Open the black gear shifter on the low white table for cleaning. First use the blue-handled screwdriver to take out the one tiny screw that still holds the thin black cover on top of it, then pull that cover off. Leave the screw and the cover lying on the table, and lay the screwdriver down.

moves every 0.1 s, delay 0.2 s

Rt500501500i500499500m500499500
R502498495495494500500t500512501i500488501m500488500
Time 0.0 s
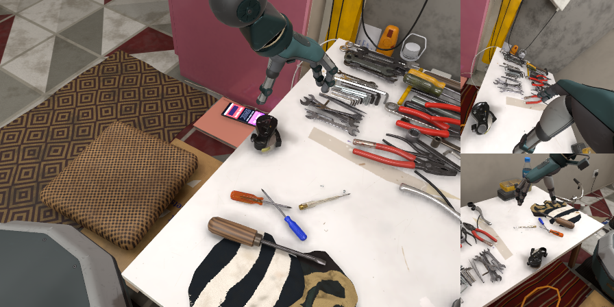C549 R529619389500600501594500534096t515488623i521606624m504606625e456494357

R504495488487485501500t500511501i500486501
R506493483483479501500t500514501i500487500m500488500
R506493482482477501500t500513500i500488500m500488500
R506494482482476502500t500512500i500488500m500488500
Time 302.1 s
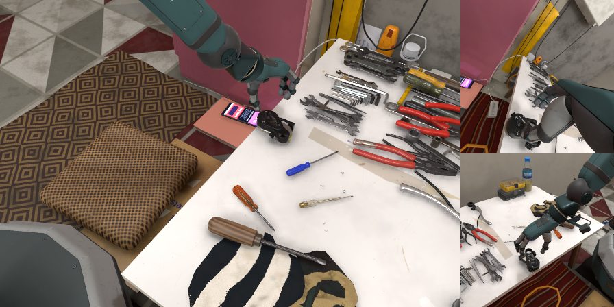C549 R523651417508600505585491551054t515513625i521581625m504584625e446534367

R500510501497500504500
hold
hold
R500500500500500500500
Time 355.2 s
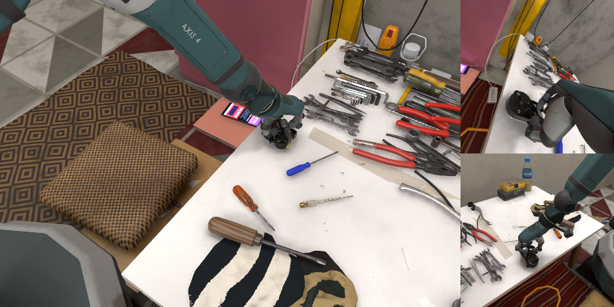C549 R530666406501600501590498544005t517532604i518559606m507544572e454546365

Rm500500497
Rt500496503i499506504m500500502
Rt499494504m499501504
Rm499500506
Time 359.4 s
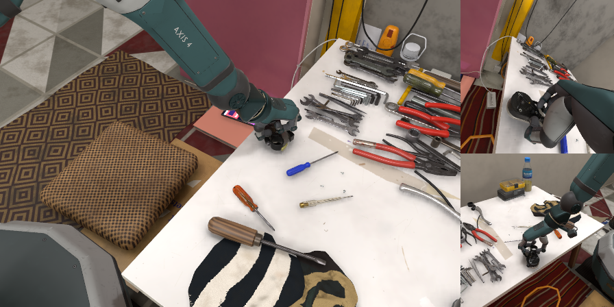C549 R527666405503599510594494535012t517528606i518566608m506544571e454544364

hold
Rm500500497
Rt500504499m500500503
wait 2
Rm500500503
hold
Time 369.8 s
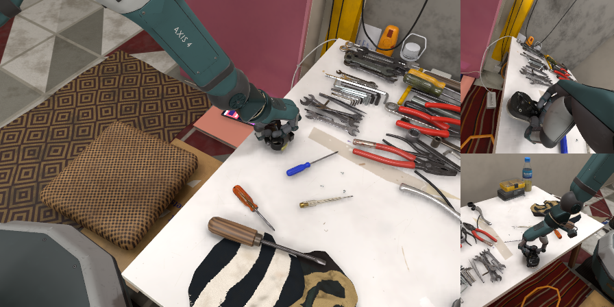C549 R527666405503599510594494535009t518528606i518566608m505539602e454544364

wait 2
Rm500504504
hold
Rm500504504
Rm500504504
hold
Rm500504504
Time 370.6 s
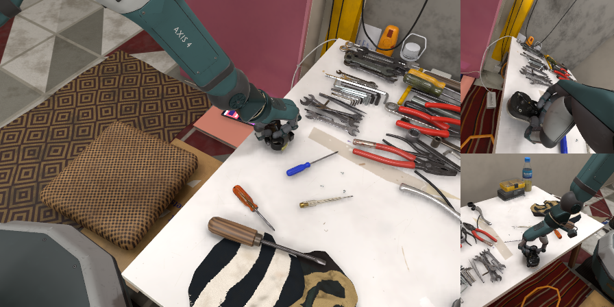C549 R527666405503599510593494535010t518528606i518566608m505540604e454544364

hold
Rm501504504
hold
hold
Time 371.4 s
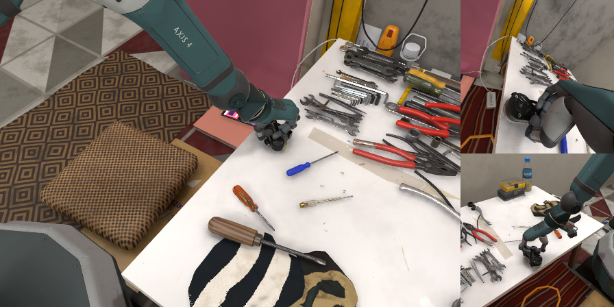C549 R527666405503599510593494535005t517530605i520562606m504539605e454544364

R500496500
Rm501505504
Rm501505504
hold
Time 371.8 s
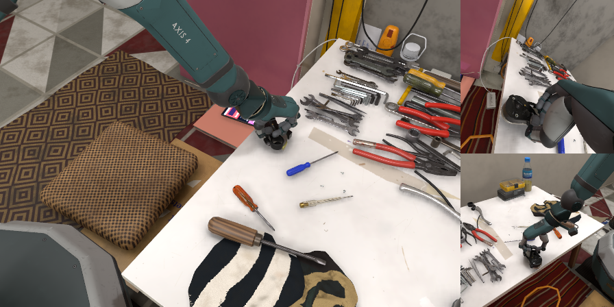C549 R526664405503600510593494535005t517530605i519561606m504539607e453542364

Rt499494502i498508502m500500490
R499500503499499500500t498486503i498518503m500503468
R497499505498497500500i498517502m501503469
R496499506498496500500t499491501
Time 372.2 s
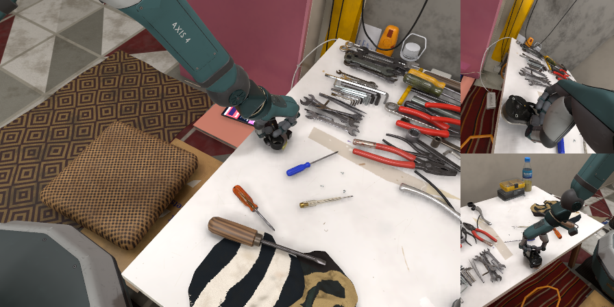C549 R527664405503600510593494535006t517529605i520562606m504539606e453542364

R497499506498497501500i498504500m501501496
R497500507498497501500i497501500m501501498
R496500507498496500500m501501499
R496499506498496500500i499500500
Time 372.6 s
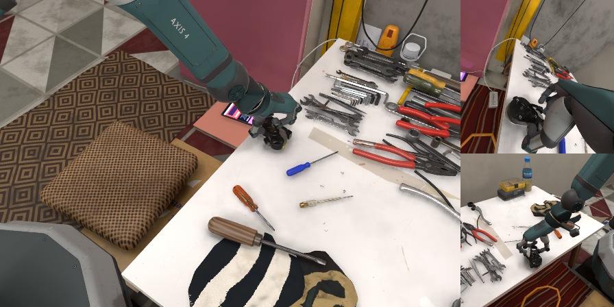C549 R525663407502600507592496539030t516516608i518578608m505542575e452542365

R497499506498496501500
R497499507498497501500
R496500507498496500500
R496500506498496500500
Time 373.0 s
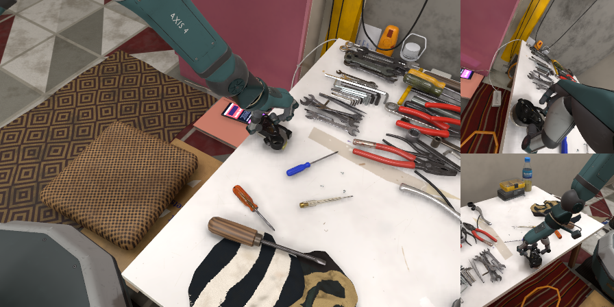C549 R524663410501600504590498544031t516515608i516579608m506543574e452542366

R497500506498497501500
R498500504499498501500
hold
hold
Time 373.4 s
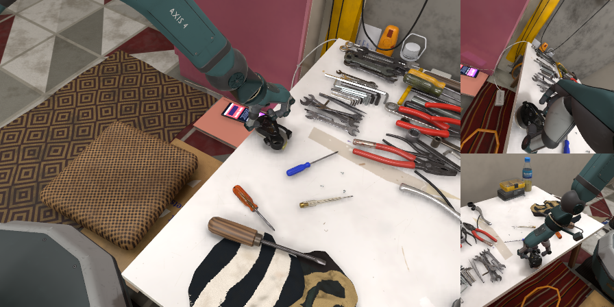C549 R522663412500600501587500549031t516515608i516579608m506543574e451542368

R500500500500500500500
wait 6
R500502499
R500504499
R500505499
R500505500
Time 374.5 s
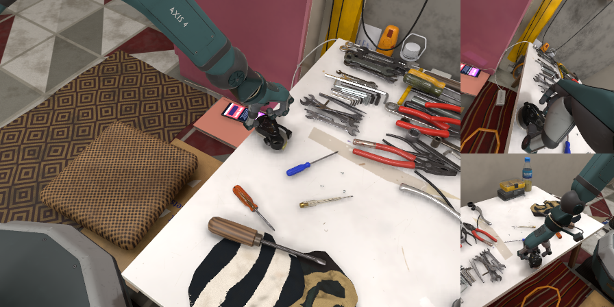C549 R522664413500600500587500549031t516515608i516579608m506543574e451542368

hold
R499502500
hold
R500501500
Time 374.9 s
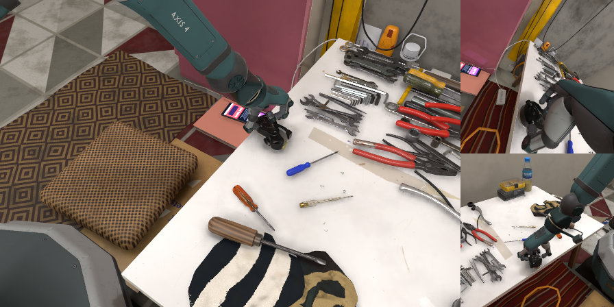C549 R522665412500600500587500549031t516515608i516579608m506543574e452544368

hold
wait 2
Rt501504499i501495500
hold
hold
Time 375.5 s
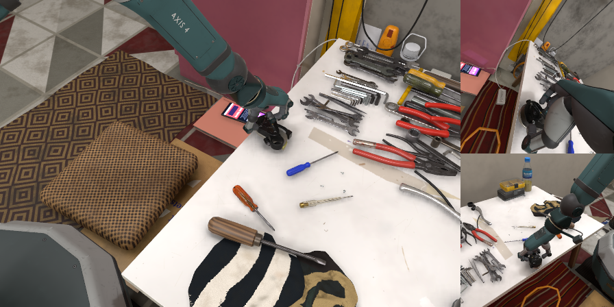C549 R522666412500600500587500549031t516515608i516579608m506543574e452544368

Rt500501499i500499499
Rt500503499i500497498m500500498
Rt500504499i500496498m500500497
Rm500500497
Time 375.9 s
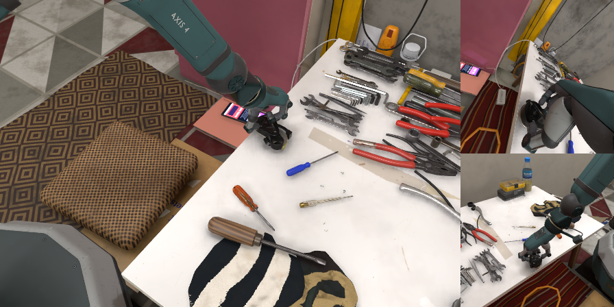C549 R522666412500600500587500549027t516518607i516575608m506543574e452544368

Rt500505499i501496499m500500497
Ri501495499m500500497
Rm500500497
hold
R500499500m500500497
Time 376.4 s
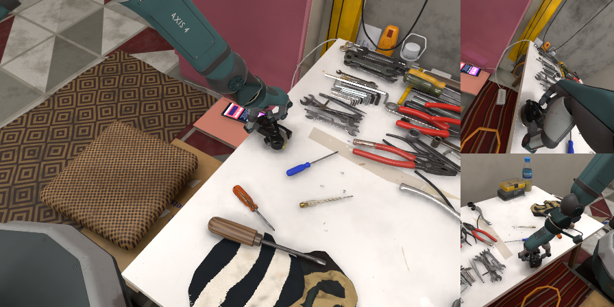C549 R522666412500600500587500549026t516518607i516575607m506543570e452544368

hold
R500498500m501500497
R500497500
R500497500m500501497
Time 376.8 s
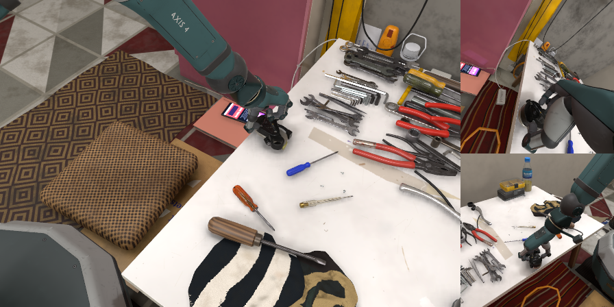C549 R522666412500600500587500549026t516518607i516575608m506543566e452544368

hold
hold
hold
Rt500504499i500496499
hold
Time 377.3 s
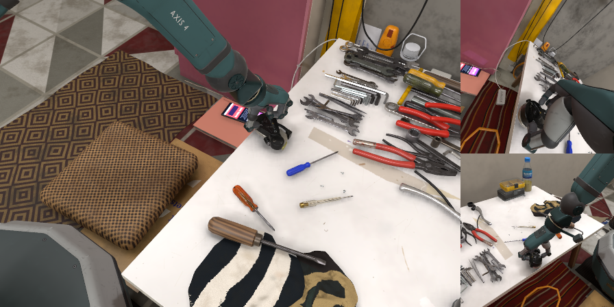C549 R522665412500600500587500549027t516518607i516575608m506544563e451543368

Rt500503499m500500501
Rm500500502
Ri500497499
Rm500500502
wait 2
Rt500502499m500500501
hold
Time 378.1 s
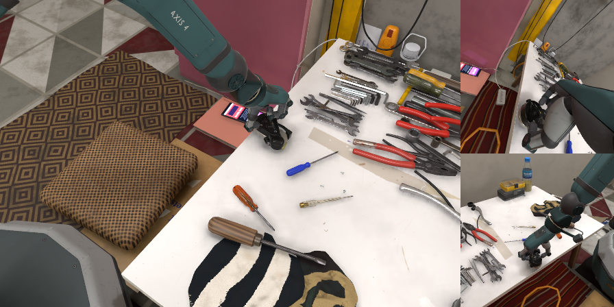C549 R522665412500600500587500549027t516518607i516575608m506544566e451543368

Rm500500502
hold
Ri500498499
hold
Rm500499501
hold
Rt500501500
hold
Rm500500501
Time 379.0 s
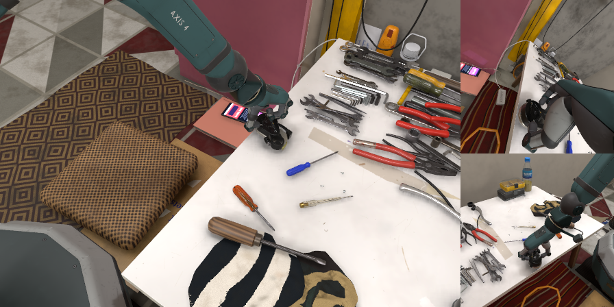C549 R522665412500600500587500549026t516519606i516576608m506544569e451543368

Ri500498500
hold
hold
Rm500500501
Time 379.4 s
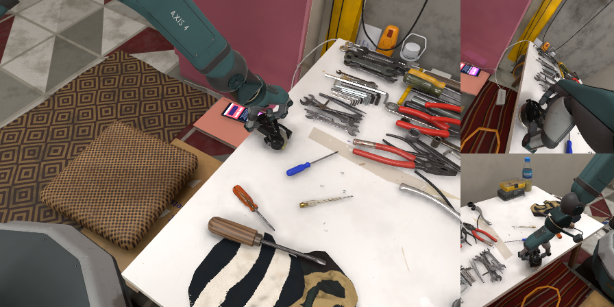C549 R522665412500600500587500549026t516518607i516576608m506543569e451543368

Rt500501499
hold
hold
Rm500500501
hold
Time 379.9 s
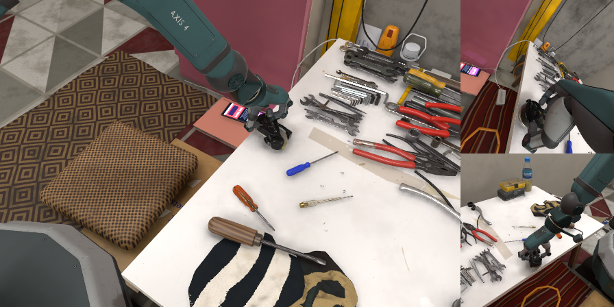C549 R522665412500600500587500549026t516519606i516576608m506543570e451543368

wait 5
Rt499500500
Rm500500501
Ri500499499
Rt501500500
Rt501501499i500498499
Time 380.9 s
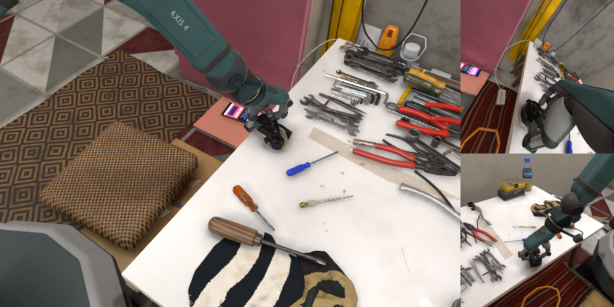C549 R522665412500600500587500549026t515518607i516575608m506543571e451543368

Rt501504499i501496499m500500498
Rt500504499i500496499m500500497
Rt500502500i500499500m500500503
Rt500499500i500499500m500500503
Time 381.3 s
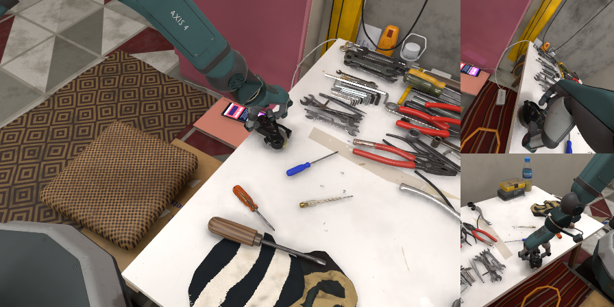C549 R522665412500600500587500549024t516519606i517573607m506543572e451543368

Rt501500501i500501501m500500504
Rt500499500i500499500m500500501
Rt500501501i500501501
hold
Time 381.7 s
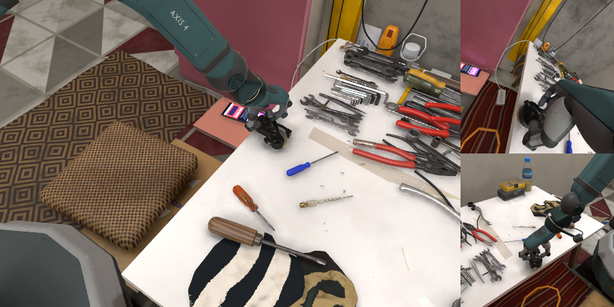C549 R522665412500600500587500549021t517521606i517572607m506543574e451543368

hold
R500492501499498500500
R500484502497496499500
R499485503495492498500
R498492504493489497500
R498496505492487497500
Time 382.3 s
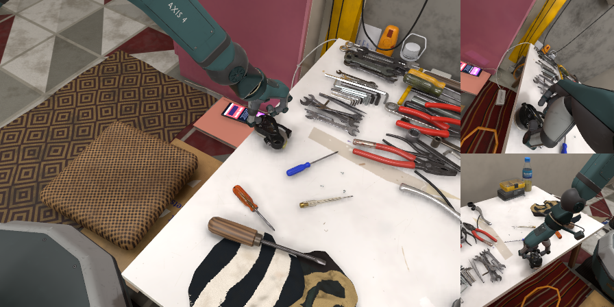C549 R522660413501600497585500553021t516522607i517572608m506543574e450541368

R498497506492487497500
R499498506492487497500
R499499505492488498500
R499500503495492499500
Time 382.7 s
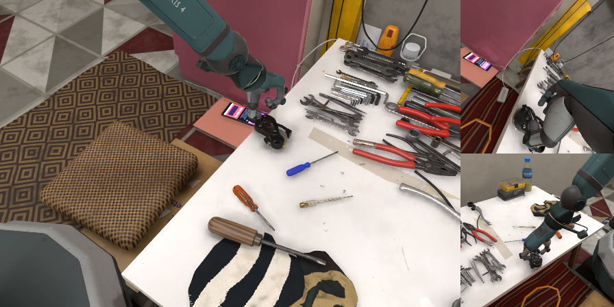C549 R522659415507599487574504567021t516522607i517572608m506543574e449540369

hold
hold
hold
Rt503499504m500498502
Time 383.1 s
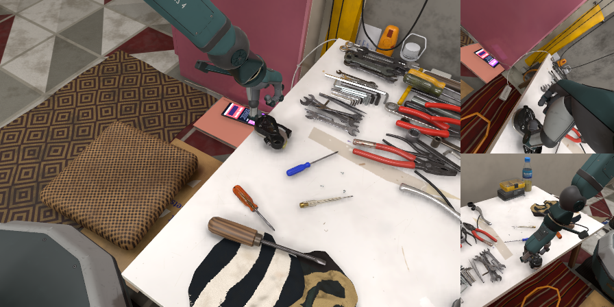C549 R521659415510598482567507574021t516522607i517572608m506543574e449540370

Rm500502506
Rt503499504m499502506
Rt503499503m499502506
Rm499503506
Rt501499502m500503506
Rt500499502m500503506
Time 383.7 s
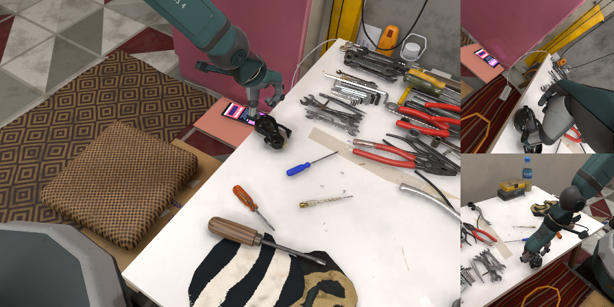C549 R521659415510598482567507574023t520520612i517573608m505544581e449540370

Rm500504506
Rt500499502m500504506
Rm500504506
Rt500499501m500505506
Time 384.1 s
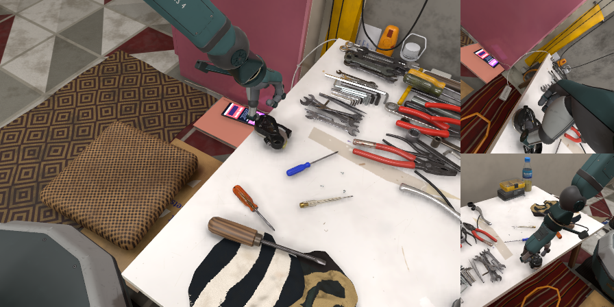C549 R521659415510598482567507574026t521519614i517573608m505547588e449540370

Rt500499501m499505506
Rm500495500
Rt500499501m500497501
Rm500506505
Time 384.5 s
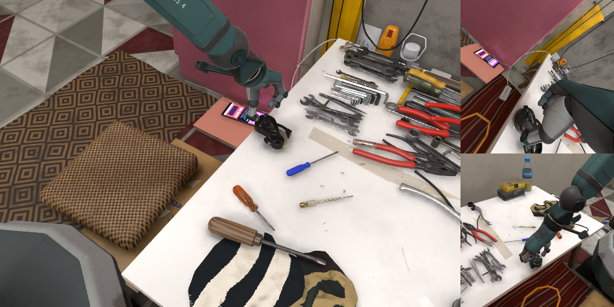C549 R521659415510598482567507574030t521518616i517573608m505553596e449540370

Rt500499501m500506506
Rm500506506
Rm500506505
Rt500500501m500507505
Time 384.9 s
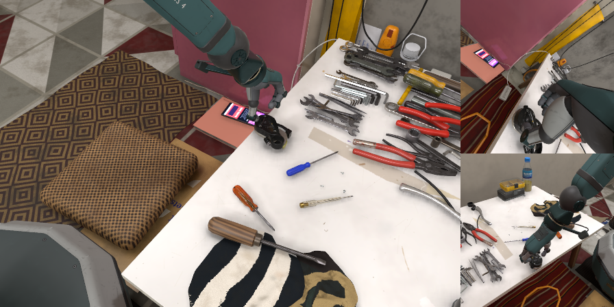C549 R521659415510598482567507574032t521517617i518573608m505554600e449540370

Rt501500501m500507505
Rt501499501m500507505
Rt500499501m500506504
Rt497499501m500505504
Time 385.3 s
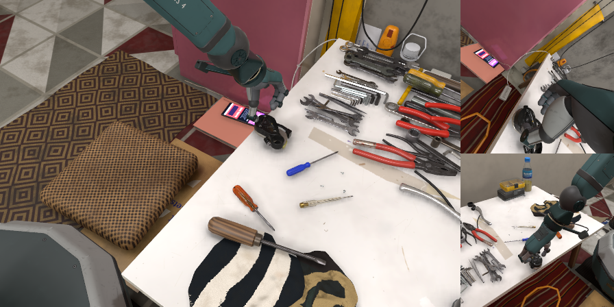C549 R521659415510598482567507574036t521516618i518574608m505560606e449540370

Rt494498502m500503503
Rt495497502m500503503
Rt497496502m500503503
R500501500t498496502m500503503
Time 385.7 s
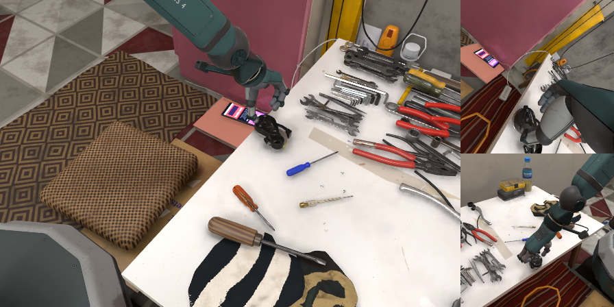C549 R521659415510598482567507574040t519515620i517574608m504566611e449540370

R500503500t499496502m500502503
R500504500t499496502m500502503
R500503500t499496502m501502503
Rt499496501m501503503
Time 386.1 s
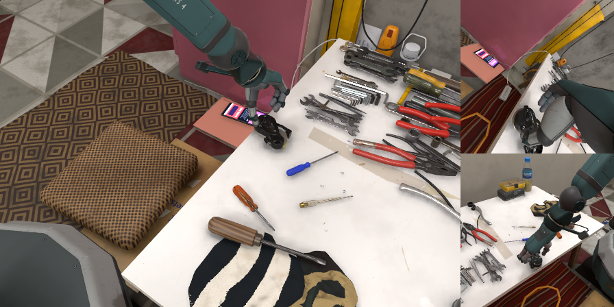C549 R521659415510598482567507574046t516510623i517573608m504569614e449540370

Rt500498501m501503503
Rm500503503
Rm500503502
R500501500m500503502
R499502499m501503502
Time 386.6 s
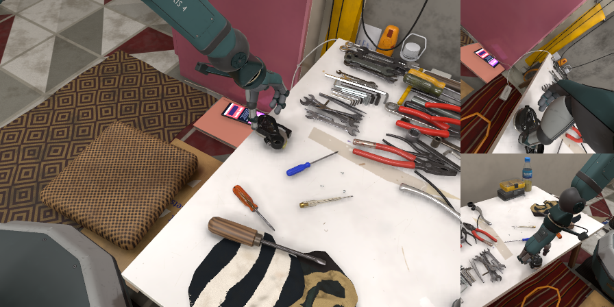C549 R521660415510598482567507574053t515505625i517573608m504573620e449541370

R499503499m501503502
R499503499m501503502
R500504499m500503502
R500504499m500503502
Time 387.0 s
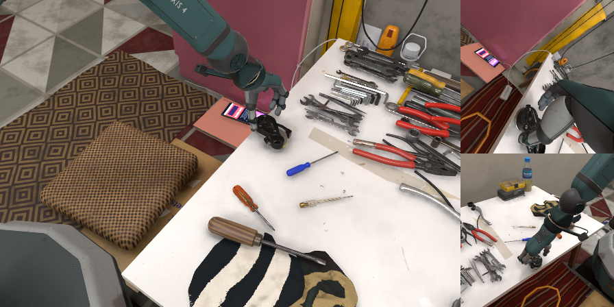C549 R521661415510598482567507574054t515505625i517573608m504576622e449541370

R500503500m500503502
R500503500
R500503500
R500504500
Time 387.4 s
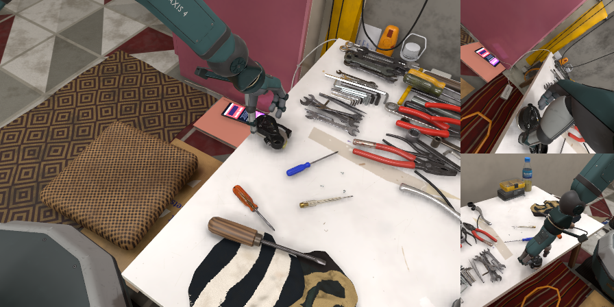C549 R521663415510598482567507574056t515505625i517573608m503580625e450542370

R500504500
R500504500
R500503500
R500502500
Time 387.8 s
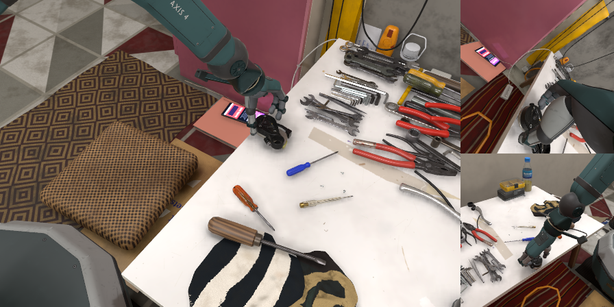C549 R521664415510598482567507574056t515505625i517573608m503580625e450543370

hold
hold
Rt500508500
Rt500519500
Rt500518500
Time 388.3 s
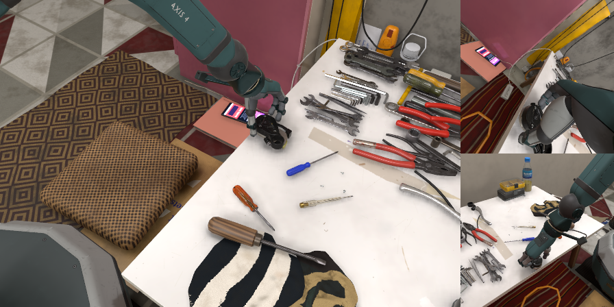C549 R521665415510598482567507574056t515506625i517573608m503580625e450544371

Rt500516499
Rt500518498
Rt499518498
Rt498518498i500496499
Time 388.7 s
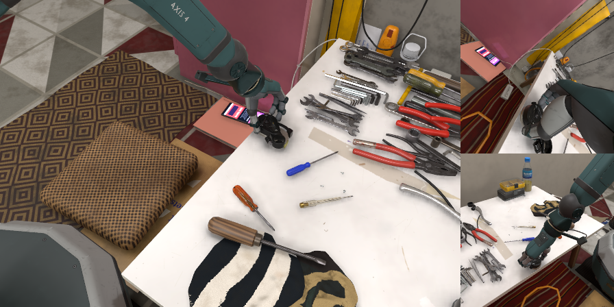C549 R521665415510598482567507574045t515518625i517575609m503581625e450544371

Rt498518497
Rt499516498
Rt500514498
Rt502511498
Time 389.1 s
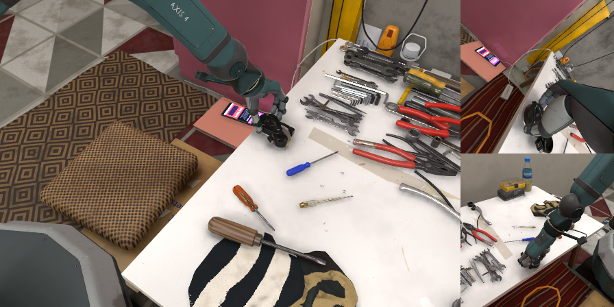C549 R521665415510598482567507574043t513522626i517578609m503582625e450544371

Rt503507499
Rt504504499m501495500
Rt504503499
Rt503502498
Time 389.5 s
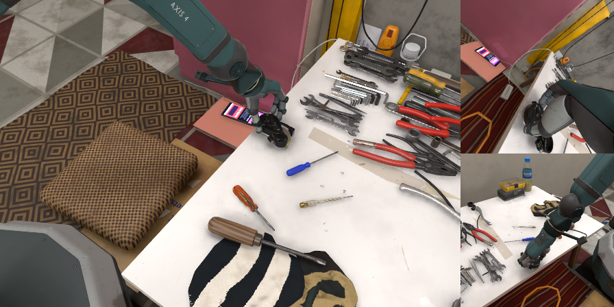C549 R521665415510598482567507574044t514521626i517578609m503582625e450544371

Rm501497500
Rt500506498m501497500
Rt498512498m502495500
Rt497517497m503494499
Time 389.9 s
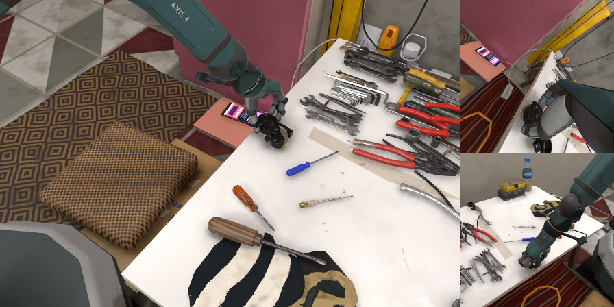C549 R521665415510598482567507574043t517519625i517575608m503578625e450544371

Rt496517497m503493499
Rt496516497m503491498
Rm502489497
hold
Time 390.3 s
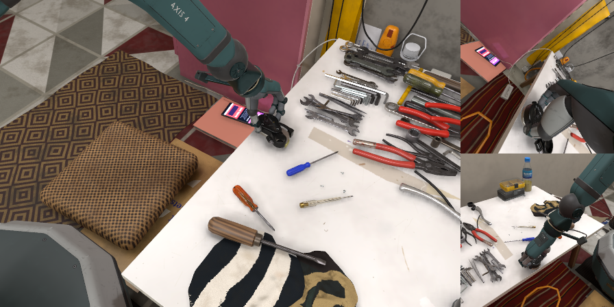C549 R521665415510598482567507574041t513521625i518575608m504579626e450544371

hold
R500500500501502501500
R501500499502504502500
R501500499502505502500
